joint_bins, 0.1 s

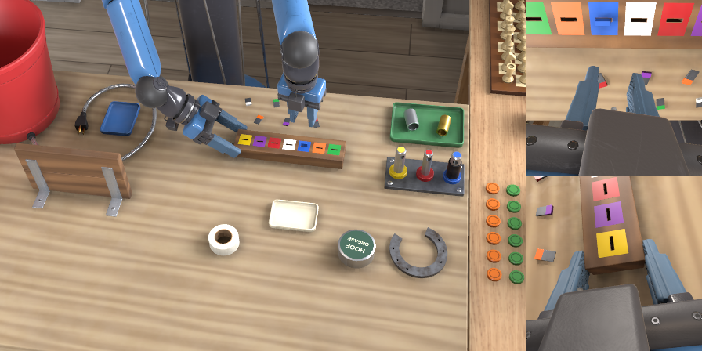R joints -22 22 40 63 -50 -96, 512 123 26, 13 78 -61, 99 -16 0, 60. L joints 7 12 80 -2 -98 -28, 486 276 69, -9 2 -100, -34 -94 1, 33. Torso joints 799. Camera 1647 279 1338, -62 -6 -79, -2 100 -5

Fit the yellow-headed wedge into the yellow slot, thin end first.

128 128 128 128 128 128 135 129 117 142 129 128 114 89 128
